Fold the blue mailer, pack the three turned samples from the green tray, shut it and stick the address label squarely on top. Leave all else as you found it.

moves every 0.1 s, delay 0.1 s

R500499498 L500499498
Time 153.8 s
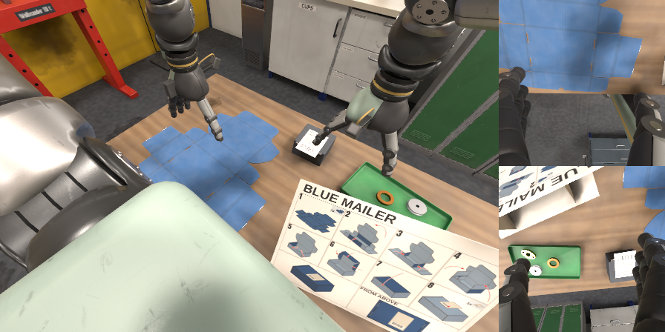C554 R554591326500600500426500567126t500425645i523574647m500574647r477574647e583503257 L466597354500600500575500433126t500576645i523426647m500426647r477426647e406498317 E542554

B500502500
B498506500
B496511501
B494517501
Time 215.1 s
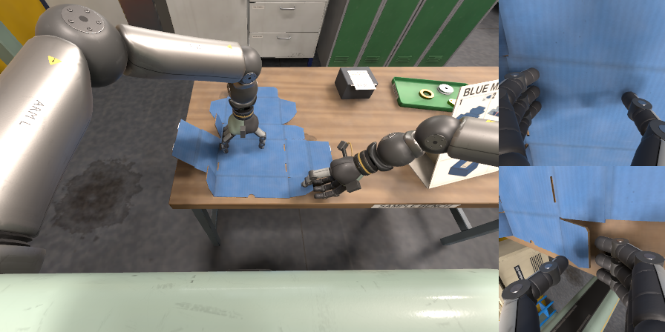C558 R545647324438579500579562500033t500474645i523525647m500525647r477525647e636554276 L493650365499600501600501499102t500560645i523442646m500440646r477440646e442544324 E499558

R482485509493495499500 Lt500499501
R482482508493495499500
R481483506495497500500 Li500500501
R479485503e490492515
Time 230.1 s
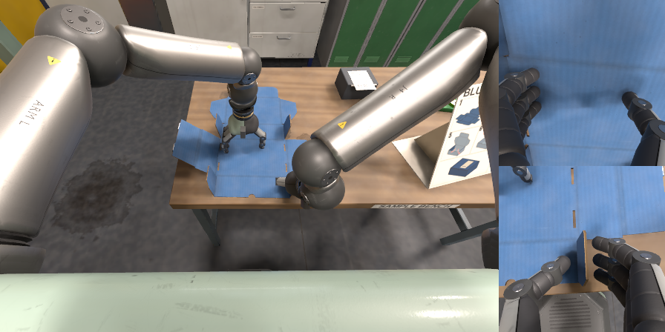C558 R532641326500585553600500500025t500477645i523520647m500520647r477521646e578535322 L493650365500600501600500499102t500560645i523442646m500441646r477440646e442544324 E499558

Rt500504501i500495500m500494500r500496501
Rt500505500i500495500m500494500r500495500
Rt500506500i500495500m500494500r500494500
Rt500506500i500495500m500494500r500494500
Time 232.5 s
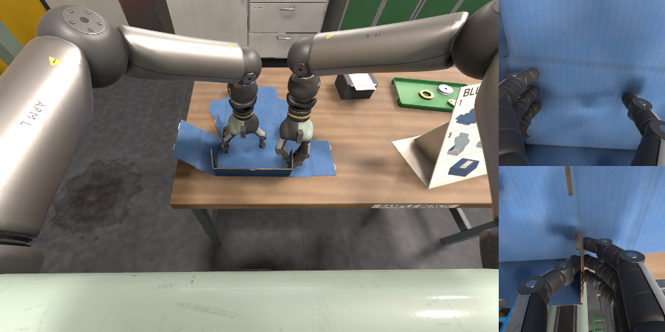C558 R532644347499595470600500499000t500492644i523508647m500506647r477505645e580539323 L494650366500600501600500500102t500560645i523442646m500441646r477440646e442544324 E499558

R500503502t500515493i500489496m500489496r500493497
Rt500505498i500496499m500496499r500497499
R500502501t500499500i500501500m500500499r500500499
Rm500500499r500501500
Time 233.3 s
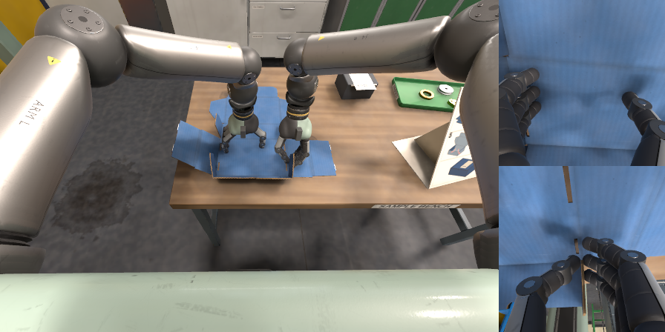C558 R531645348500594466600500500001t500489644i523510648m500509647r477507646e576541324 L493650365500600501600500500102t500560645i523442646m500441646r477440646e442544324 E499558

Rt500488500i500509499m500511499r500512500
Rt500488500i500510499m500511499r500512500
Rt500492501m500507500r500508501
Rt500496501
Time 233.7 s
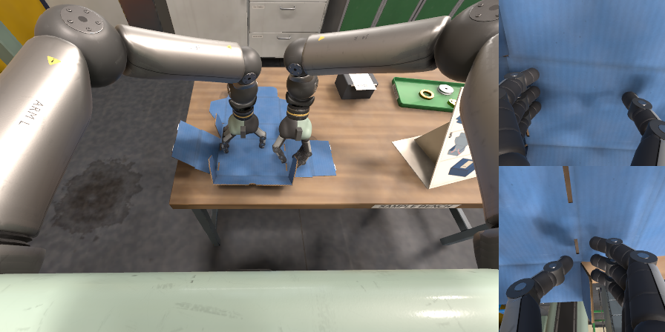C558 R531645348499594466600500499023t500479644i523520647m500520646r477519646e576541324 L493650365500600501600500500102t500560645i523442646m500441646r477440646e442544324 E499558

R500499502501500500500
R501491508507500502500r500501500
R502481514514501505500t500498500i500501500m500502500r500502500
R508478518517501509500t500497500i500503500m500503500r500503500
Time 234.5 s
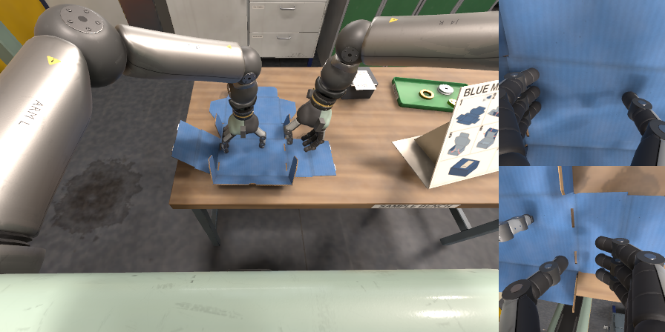C558 R539635358476597495597524504033t500474645i523525647m500524647r477525647e600535313 L493650365500600501600500500102t500560645i523442646m500441646r477440646e442544324 E499558

R543506507504494521500
R546511502500494518500
R548514498497495514500
R546515495497495511500
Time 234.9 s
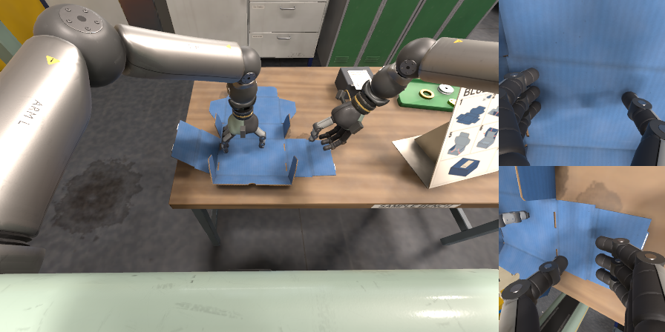C558 R557638360450586494585550513034t500473645i523525647m500525647r477525647e618542300 L493650365500600501600500500102t500560645i523442646m500440646r477440646e441544324 E499558

R542514495497495510500
R526517496498497507500
R510520499499498503500
R501518500499499501500
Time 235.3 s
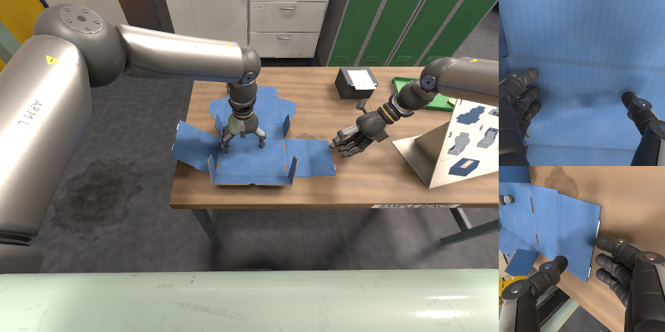C558 R572645358440579488577561516034t500473645i523525647m500525647r477525647e622547298 L493650365500600501600500500102t500560645i523441646m500440646r477440646e441544324 E499558

R498512500
R499506500
hold
Rm500503501r500503501
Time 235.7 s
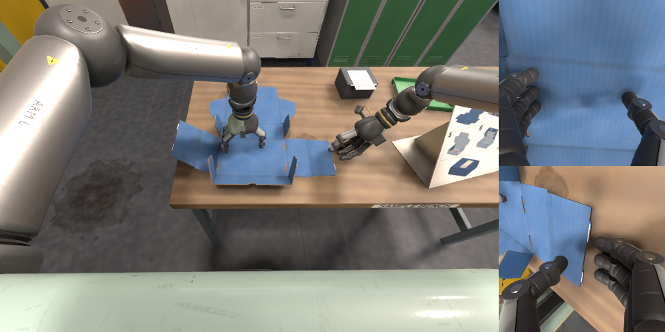C558 R572648358439579488577562517031t500473645i523523646m500522646r477522646e621550299 L493650366500600501600500500102t500560645i523441646m500440646r477440646e442544324 E499558

Rr500504501
R497504500i500503501m500504501r500505501
R494502500i500504501m500505501r500506501 L498515497
R490501501 L498514497
R488501501i500504501m500505501r500506501
R489502500
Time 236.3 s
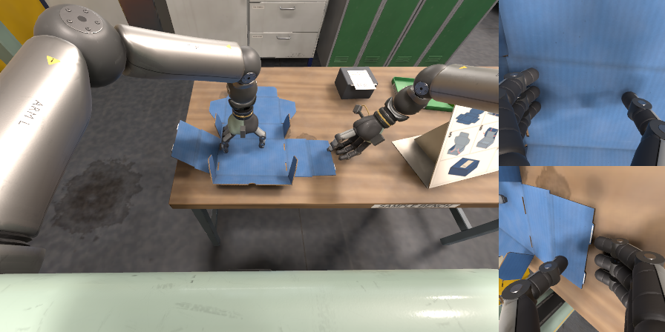C558 R571648359440579488577562516033t500473645i523524646m500524646r477524646e620550300 L493650365500600501600500500102t500560645i523441646m500440646r477440646e441544324 E499558

R492502499i500503501m500504501 L497513497
R494502499501500500500r500504502
R495501498508500502500m500503501
R496500496515500504500i500500501
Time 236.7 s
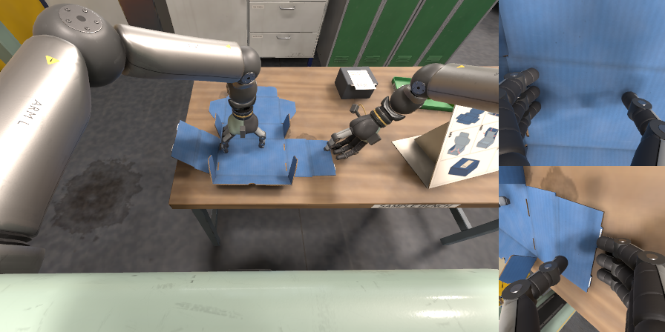C558 R568647359440579488577561517035t500473645i523527647m500526647r477526646e620550299 L493650365500600501600500500102t500560645i523442646m500440646r477440646e441544324 E499558

R497498495518500505500m500501501 L498513497
R497497496519500505500i500496500m500499500
R497497497519500504500i500494500m500497500
R496497498519500504500i500493499m500497499
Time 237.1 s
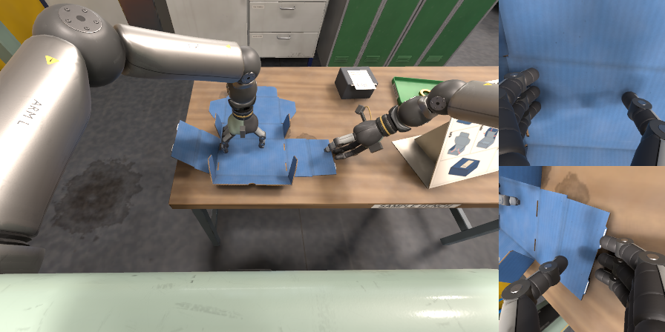C558 R568646357436576508574559531037t500473645i523530648m500528648r477523646e631552286 L493649365500600501600500500102t500560645i523442646m500441646r477440646e441544324 E499558

R496498498519500505500i500492499r500506501
R496498498518501505500i500491498
R496500499512508503500i500497499
R495500501505515501500i500501500
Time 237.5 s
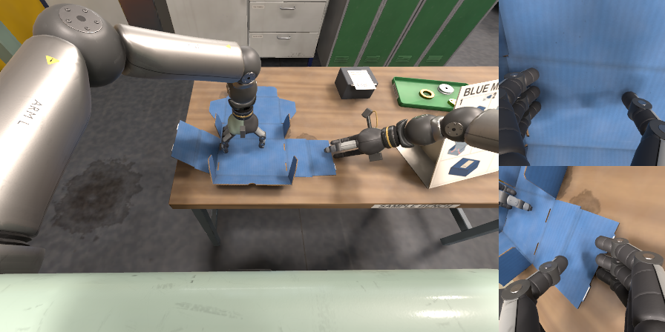C558 R567645357432568528571553546034t500473645i523524647m500525647r477525647e637555274 L493649365500600501600500500102t500560645i523442646m500441646r477440646e441544324 E499558

R495500501501519500500i500502500
R495500501500520501500
R495500501500519501500r500502500
R495500502498519501500r500501500e500499500
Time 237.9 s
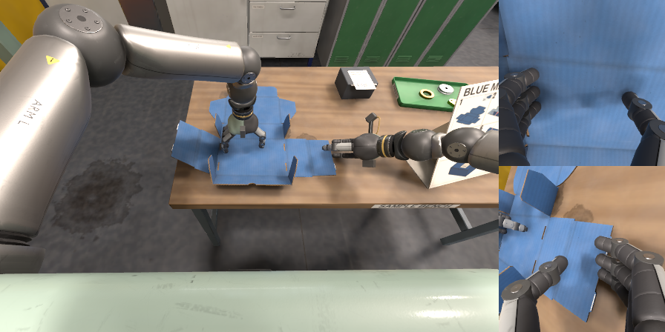C558 R566645357441566547581551529034t500473645i523524647m500525647r477528647e640557267 L493650365500600501600500500102t500560645i523442646m500441646r477440646e441544324 E499558

R494499504493517502500r500499500e498496507
R494497506488514503500e496497512
R494496508486512505500r500496500e495496515
R494495506487511506500r500493499e495497513
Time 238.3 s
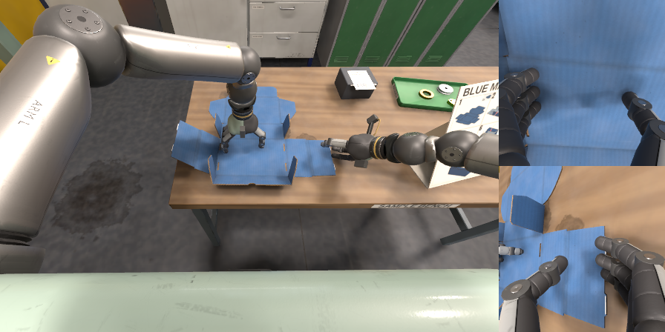C558 R566644359453570554584554504034t500473645i523524647m500525647r477532648e639556268 L493650365500600501600500500102t500560645i523442646m500441646r477440646e441544324 E499558

R491493496491503504500r500490499
R487493484495495503500r500486498
R484492475496491502500r500483497
R482489476495489502500r500479496
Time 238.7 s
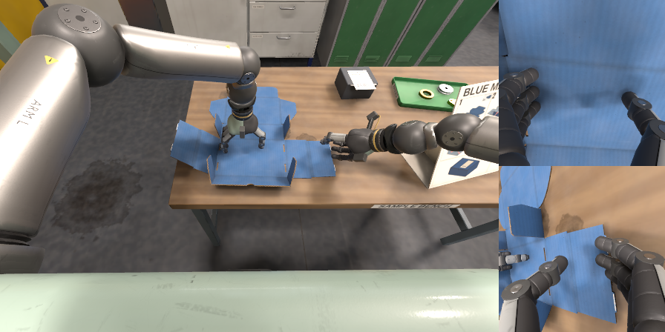C558 R564642357452575546582557492034t500473645i523524647m500525647r477538649e639554270 L493650365500600501600500499102t500560645i523441646m500440646r477439646e441544324 E499558

R478480485494487503500r500477496
R473471496493486503500r500475495 Lt500498501i500504501r500505501
R465466505492485503500r500473494 Lt500497501i500505501m500505501
R460467509492485503500r500477494e481482539 Lt500496501r500506501
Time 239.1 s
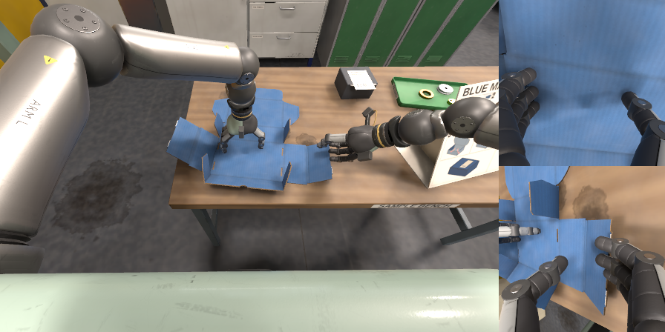C558 R558634352444577532581558502034t500473645i523524647m500525647r477532647e638551271 L492650365500600501600500498103t500560645i523439646m500439646r477438646e440544324 E499558

R463473509494489502500r500487496 Lt500494501i500506501m500506501r500507501
R467480506496494501500r500495499 Lt500493501i500506501
R470486502r500500501
R470491501r500504502 Lt500494501
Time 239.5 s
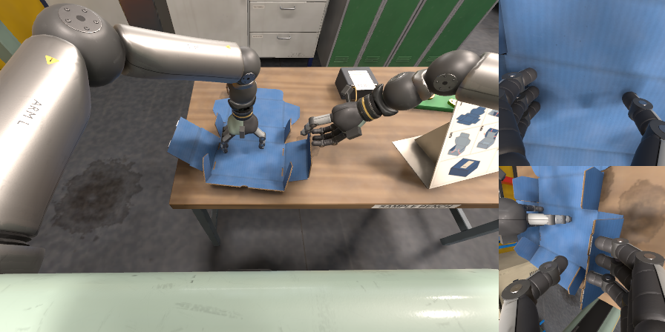C558 R543622354439578515579560510033t500473645i523524647m500524646r477511642e631545285 L493650365500600501600500498103t500560645i523439646m500440646r477439645e441544324 E499558

R466495500r500506503 Li500505501m500505501r500505501
R468498500r500508503 Lt500495501
R494500500r500509503 Lt500496501m500504501
R525500501r500509502 Li500504501
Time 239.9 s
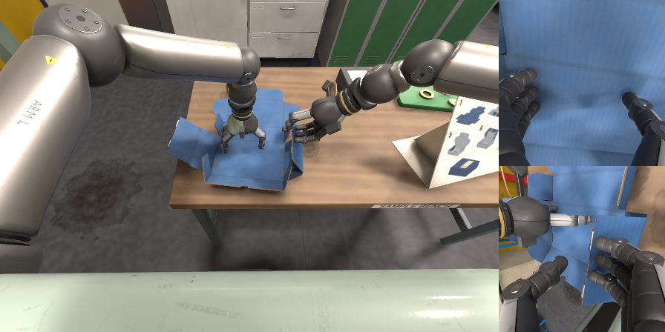C558 R529620354439578514579561510033t500473645i523524647m500524646r477516645e626544293 L493650365500600501600500498103t500560644i523439646m500439646r477439645e441544324 E499558

R544497503499501498500r500509502 Lt500497501r500504501
R546496505498501494500t500502500i500498500m500499500r500501501e507491487 Lm500503501
R533495512497501489500t500501500i500499500m500499500r500499500
R517495519496501486500t500506498i500497499m500497499r500496499 Lm500504501
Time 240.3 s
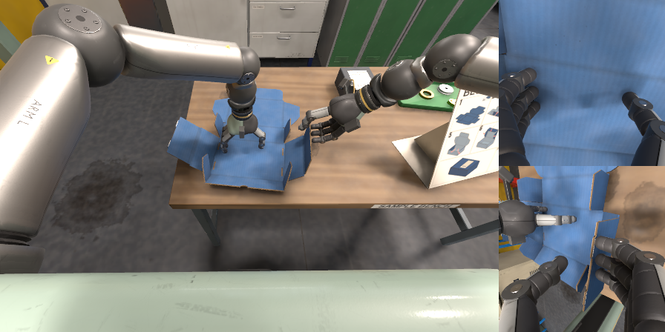C558 R544619355442580514581558508033t500473645i523525647m500524646r477524647e630543286 L493650365500600501600500498103t500560644i523439646m500439646r477439645e441544324 E499558

R497497524495501483500t500506498i500497499r500496499 Lt500497501
R483499528495501482500t500506498i500496499m500497499 Lt500496501
R476500530496501482500t500500501i500499501m500499501r500500501
R476501530496502482500t500505499i500497499m500498500r500497499
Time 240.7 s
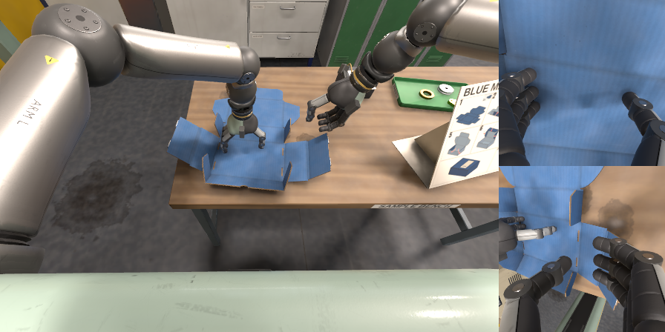C558 R546617365462592509592538504025t500479643i523521646m500522646r477520646e617534300 L493650365500600501600500498103t500560644i523439646m500439646r477439645e441544324 E499558

R476501530496502482500t500498502i500500501m500501501r500501501
R476503529496501482500t500498501m500500501r500501500
R478511526495501484500
R483521521494501486500
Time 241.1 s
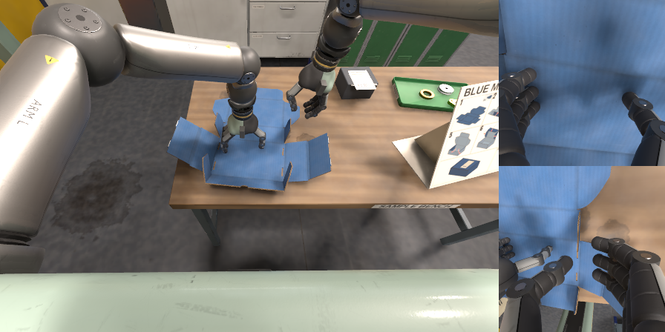C558 R537618377487599503599513500025t500479644i523521647m500521647r477520647e588528317 L493650365500600501600500498103t500560644i523439646m500439646r477439645e441543324 E499558

R490528513495500492500
R496529505497500498500
R501519500
R501507499500500500500
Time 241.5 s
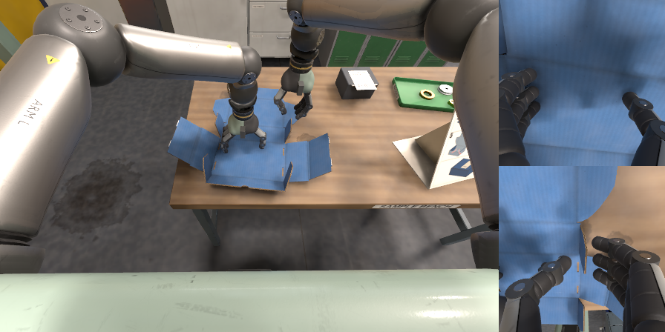C558 R533629383500600495600500499026t500478645i523521647m500521647r477521646e567534324 L494650365500600501600500498103t500560644i523439646m500439646r477439645e442543323 E499558

R500500500 Lt500497501
hold
hold
hold
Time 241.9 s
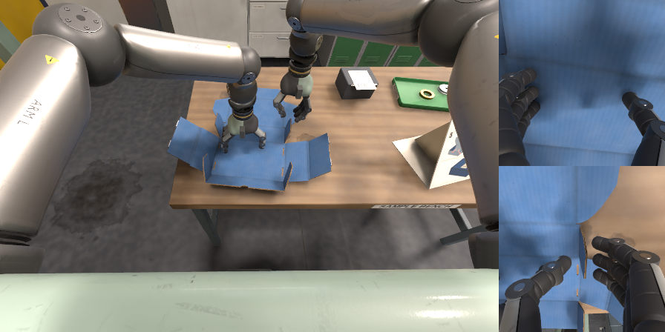C558 R533630383500600495600500499026t500478645i523521647m500521647r477521646e567535324 L493650365500600501600500498103t500560644i523439646m500439646r477439645e442543324 E499558

hold
R501500500
hold
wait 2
R502489498500500501500t500496500i500503499m500503499r500503500
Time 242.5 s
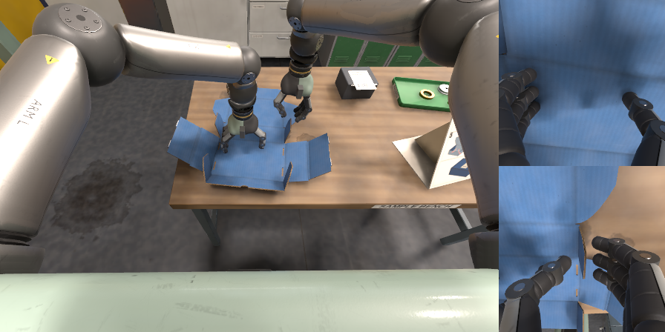C558 R533630383500600495600500499026t500478645i523521647m500521647r477521646e567535324 L493650365500600501600500498103t500560644i523439646m500439646r477439645e442543324 E499558

R507479495500499503500i500504499m500504499r500504500
R521483485500498509500m500503500
R534494474500497516500t500498500i500502500
R541499469500497519500
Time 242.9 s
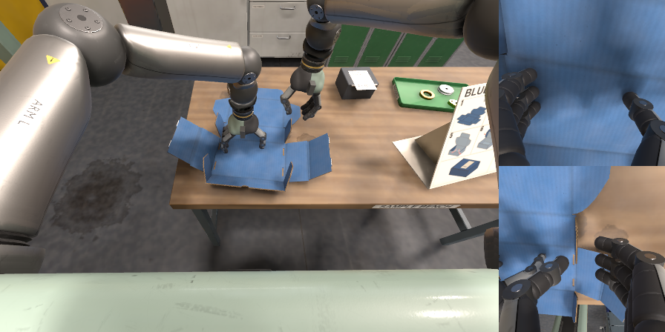C558 R539624378491599495600509501032t500474645i523524646m500524647r477524646e578531321 L494650365500600501600500498103t500561644i523440646m500440646r477439645e443543324 E499558

R541501468500497520500 Lt500497501i500503501m500503501
R540501469500497519500
R540501469500497519500e556513457
R539501469499496519500
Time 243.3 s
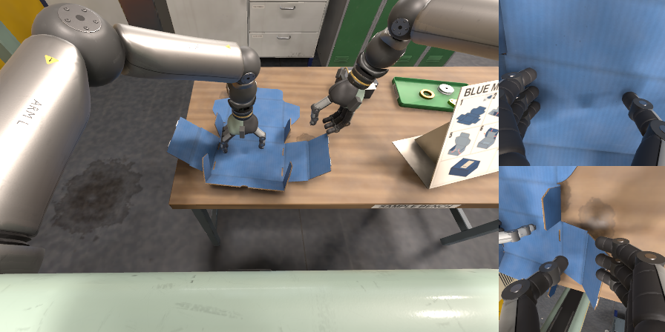C558 R556624365463593495593537506033t500474645i523525646m500525647r477525646e611536305 L493650365500600501600500498103t500560644i523439646m500439646r477439645e441543324 E499558

R538504470499496519500 Lt500497501
R530518476500497515500
R521532483500499511500
R510538492500499506500 Li500504501
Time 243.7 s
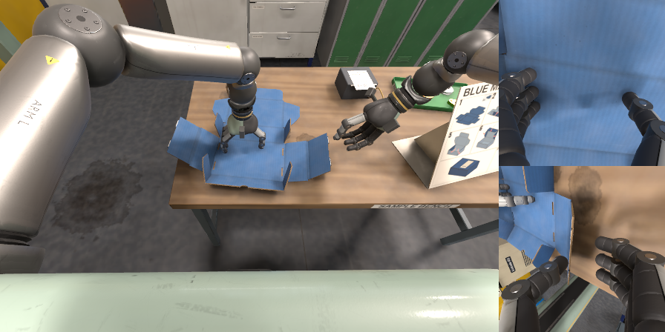C558 R570629353441581493580559510033t500474645i523525646m500525647r477525646e628543289 L493650365500600501600500498103t500560644i523439646m500439646r477439645e441544324 E499558

R502539498 Lt500496501m500504501
R497533501
R496525501
R497517500
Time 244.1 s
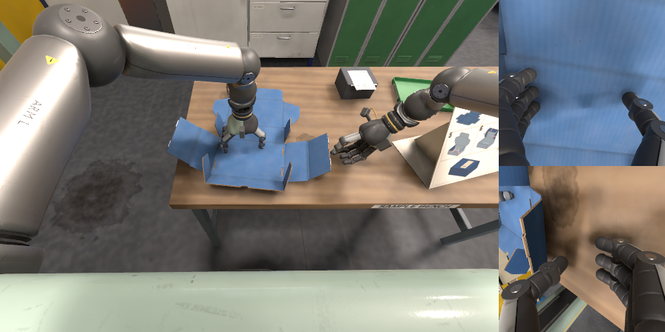C558 R571645352439579492578562511033t500474645i523525646m500525647r477525646e628550289 L493650365500600501600500498103t500560644i523439646m500439646r477439645e441544324 E499558

R498511500
R499505500
Ri500501501m500502500
R499503500r500503501
Ri500502501m500504500
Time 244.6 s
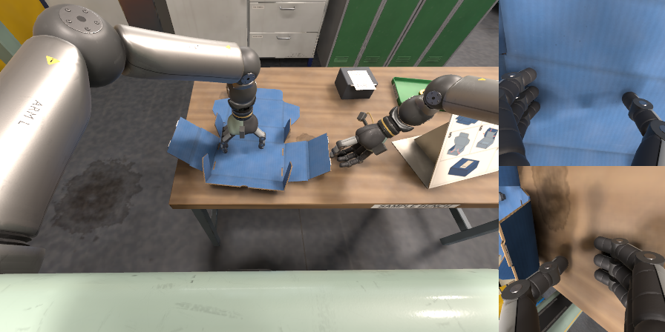C558 R571648352439579493578562511031t500474645i523523646m500522646r477522646e628552291 L493650365500600501600500498103t500560644i523439646m500439646r477439645e441544324 E499558

Ri500503501m500504501r500504502
R498503503i500504501m500505501r500505502 L498513499499498500500 B499502497
R496503506499499500500m500505502r500506502 L496513500499497500500 B499505493
R495503509499497500500i500505502m500506502 L494513500499496500500 B498508488
R494503512500496500500r500507502 L492513501499495500500i500505501 B497510484
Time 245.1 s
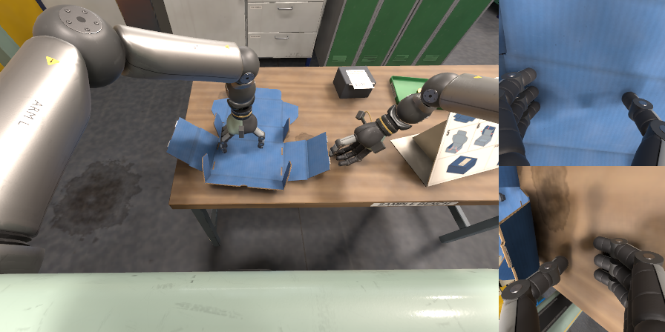C558 R570648354439579491578562511032t500474645i523523646m500523646r477522646e626552293 L492650366500600501600500499103t500560644i523439646m500439646r477439645e441544324 E499558

R493503513500497500500i500505502m500506502 L491513501500494500500 B496512482
R493503513500497500500i500506501r500508501 L492513501500494500500 B497512482
R493504511500497500500i500506501m500506501 L492513500499495500500 B497511483
R495504509500497500500m500506501r500507501 L494513500499496500500 B497509486
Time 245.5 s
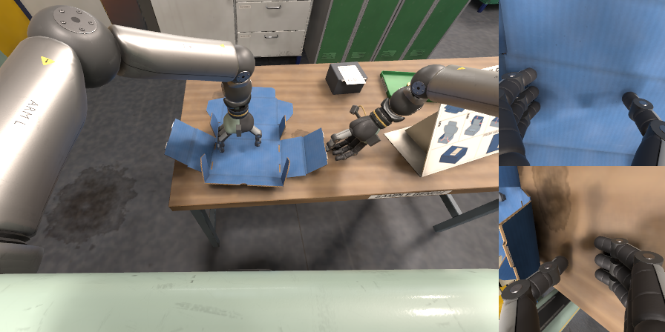C558 R568648359440579488577561515033t500474645i523524647m500524647r477524646e621552300 L490650367500600501600500505103t500560644i523439646m500439646r477439645e439544324 E499558

R497504506r500507502 L496513499499497500500i500504501 B498506491
R498504503 L497513498t500497501 B499503495
Ri500505501m500506502r500507502
hold
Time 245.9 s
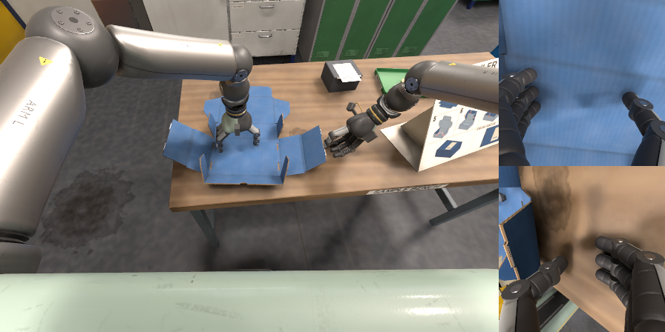C558 R567648361440579487577561517033t500474645i523525647m500524646r477524646e618552302 L488650367500600501600500507103t500560644i523439646m500439646r477439645e439544324 E499558

hold
R501490501 L500500501500500500500t500498501m500503501
R502483501r500508502 Li500503501
R499492499i500500499m500501500r500501500 Lr500502501
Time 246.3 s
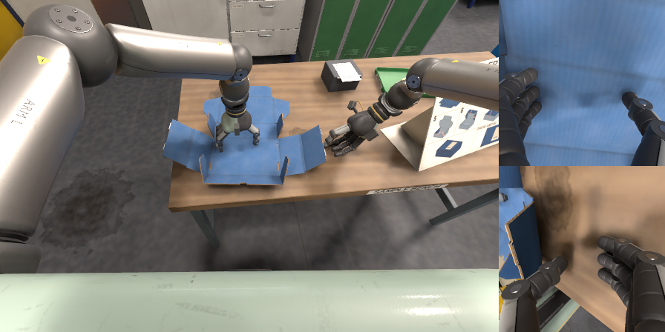C558 R567645361440579487577561517037t500474645i523528647m500529648r477529648e618551301 L488649367500600501600500507101t500560645i523441646m500441646r477441646e438544323 E499558

R496507497500499500500i500497499m500496499r500496499 L498501497t500501500i500501500m500501500r500500501
R495513498r500495498
R497511499i500498500m500497499r500496499
R499507499i500498500m500499499
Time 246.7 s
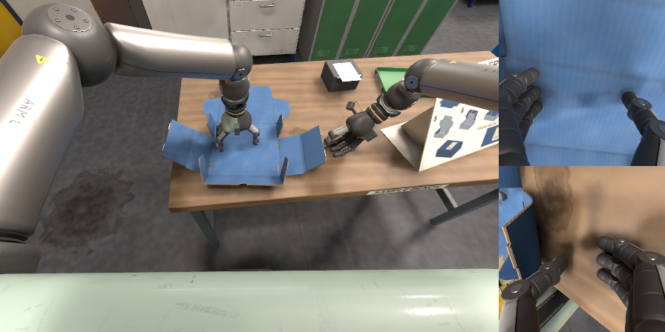C558 R566647361440579486577561518033t500474645i523525646m500524647r477525646e618551301 L488649367499600501600501507100t500560645i523442646m500442646r477442647e438543323 E499558

hold
Ri500502501
Ri500503501m500504501r500504501
R498501497i500504501 L499502498
R500491494502504501500m500505501r500505501 L499506498
R502479489505508501500i500504501m500505501r500505501 L499511498
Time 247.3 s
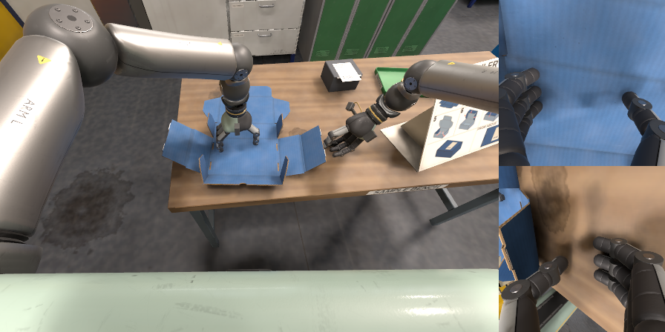C558 R567648361440579487577561518031t500474645i523523646m500523646r477522646e617552301 L488650367499600501600501507100t500560645i523442646m500442646r477441647e438544323 E499558

R500466487508510502500i500501500m500501500r500502500 L498514498i500499500
R492464488509511502500t500498500i500502500m500501500r500502500 L498517498
R480476491507510501500t500494500i500505500m500504500r500504500 L497518498t500501501m500500501
R470491495505507500500t500491500i500508500m500508500r500507500 Lr500502501
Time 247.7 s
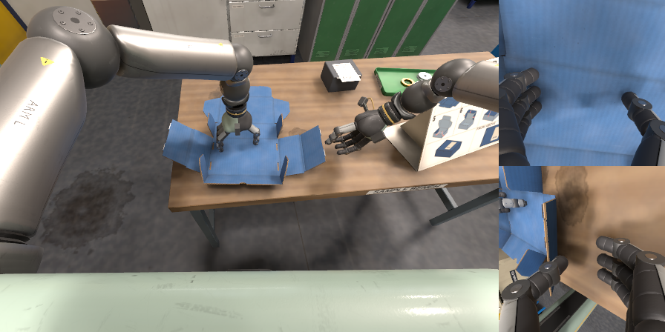C558 R566636357438578504578561513035t500473645i523526647m500526646r477527647e630549286 L488650368499600501600501507101t500559644i523441646m500441646r477440646e439544324 E499558

R465501497503504500500t500491500i500508500m500508500r500507500
R465505498502503501500t500494500i500505500 Li500500501r500502501
R470509499r500503500
R474511499500501500500 Lr500502501
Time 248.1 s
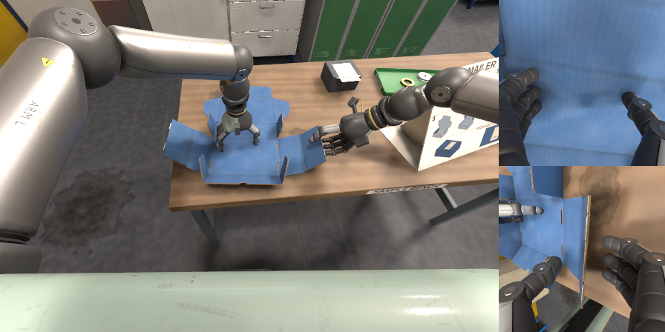C558 R552635355439578513579560511052t500465645i523534647m500534647r477534647e632551284 L488650368499600501600501507101t500560645i523442646m500441646r477441646e439545324 E499558

R476505500 Lr500503501
R477497501e493497511
R477486501 Lt500502501
R476478501
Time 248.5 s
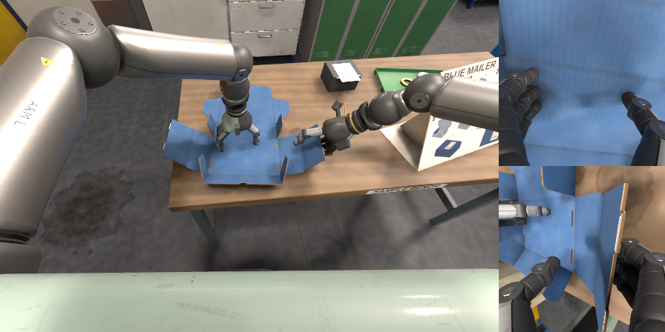C558 R542637355439578514579560510054t500464645i523535647m500535646r477535646e629552289 L488650368499600501600501507100t500560645i523441647m500441646r477440646e439544324 E499558

R473476501
R470480501 Lr500504501
R468484501 Lm500500501
R469489501m500499500
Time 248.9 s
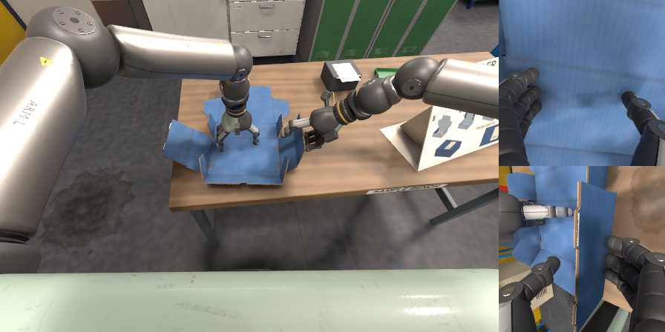C558 R531627355439578514579560510055t500464645i523536647m500536647r477535647e625549294 L488650368500600501600500507100t500560645i523442647m500442646r477441646e439544325 E499558

R473494501
R479498501r500498500 Lt500502500
R499499501r500497500 Lr500504502
R520497501 Lt500503500
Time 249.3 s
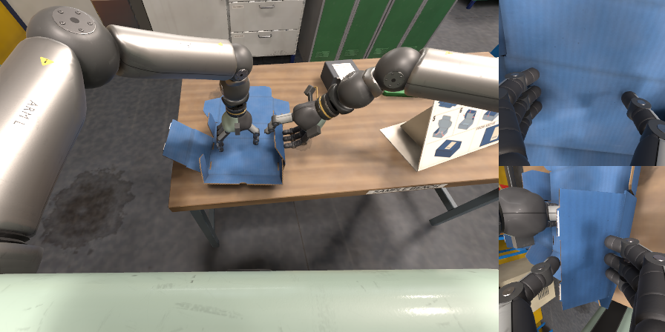C558 R520624355439578514579560510054t500464645i523535647m500535647r477538647e620548300 L488650368499600501600500507100t500560645i523442647m500442647r477441646e439544324 E499558

R536492502499501499500r500496500e515491481 Li500499500
R542487505498501496500t500502500i500498500m500498500r500499500 Lr500504501
R535484510497501492500t500505500i500495500m500495500
R523484516496501489500t500508500i500491500m500492500r500501500
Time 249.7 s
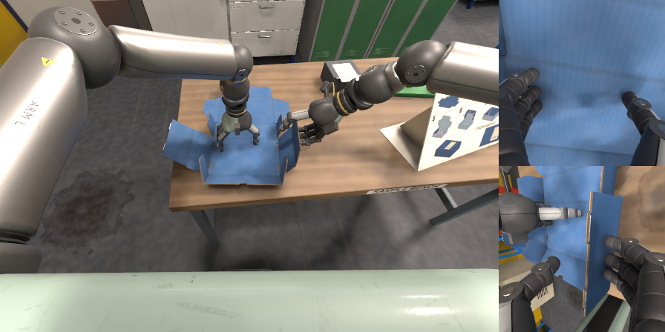C558 R533621356441579514581559509053t500464645i523535647m500535647r477535647e626545293 L488650368499600501600501507100t500560645i523442647m500442647r477441647e439545325 E499558

R505488522496501486500t500511500i500489500m500489500 Lr500505501
R490493526495501483500t500502500i500499500m500499500r500498500
R482497528495501482500t500508498i500496499m500496499r500492499 Lm500499500
R480498529496501482500t500519494i500490497m500491498r500485498 Li500498499
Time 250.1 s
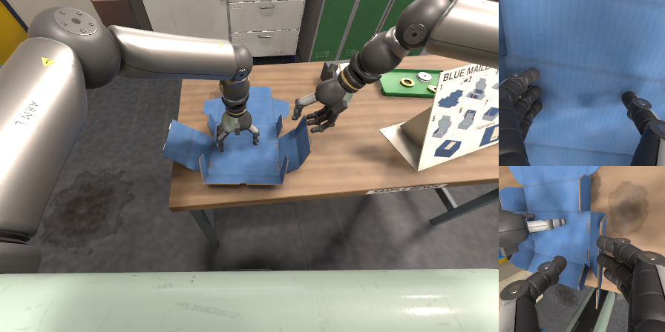C558 R538616364457590509590542504036t500472645i523526647m500526647r477535647e616537302 L488650368499600501600501507100t500560645i523442647m500442647r477441647e439545325 E499558

R481498528496501483500t500529488i500484495m500484496r500481496
R481498528496501483500t500526488i500485495m500484495r500483496
R481502529496501482500t500517492i500488497m500487496r500487497 L499518498t500502500i500499500m500498501
R481508526496501483500t500482509i500508504m500508504r500504503e419493520 Li500501501
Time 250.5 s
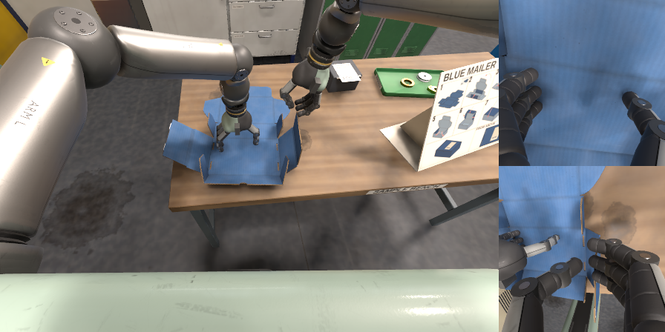C558 R531614376481598503598519501000t500496636i523513643m500513643r477517643e590529317 L488650368499600501600501507100t500560645i523441646m500442646r477441646e439544324 E499558

R485521519496501488500t500479510r500508504e433503513
R492532512496500493500t500480509m500508503e454516509 Lm500498501
R498536506497500497500 Li500501500
R500532502498500499500 Lm500497501
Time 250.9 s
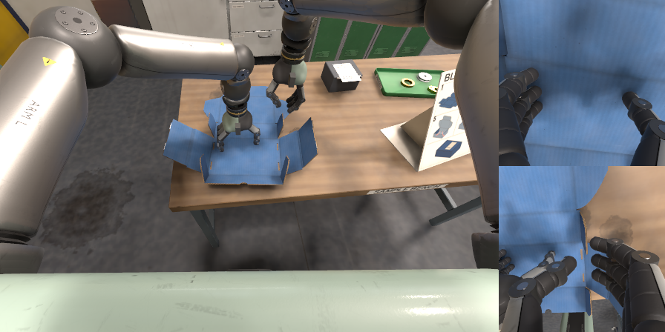C558 R526622384499600497600500499020t500482644i523520646m500520647r477520646e562530324 L489650368499600501600501507101t500561645i523441647m500442647r477442646e440544324 E499558

R500519501499500500500
Rt500499500 Lm500497500
Lt500502500
hold
